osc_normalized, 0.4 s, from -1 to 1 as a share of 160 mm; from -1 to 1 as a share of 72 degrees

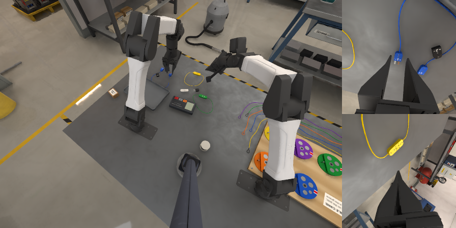R 518 120 60, 40 64 -65, -5 73 68, 0. L 426 311 31, 4 0 -100, -16 99 0, 29. Camera -103 30 626, 42 22 -88, 46 -89 0

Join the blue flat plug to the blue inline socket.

[0.000, 0.000, 0.000, 0.000, 0.000, 0.000, 1.00, -0.004, 0.000, -0.078, -0.001, 0.018, 0.005, 0.24]
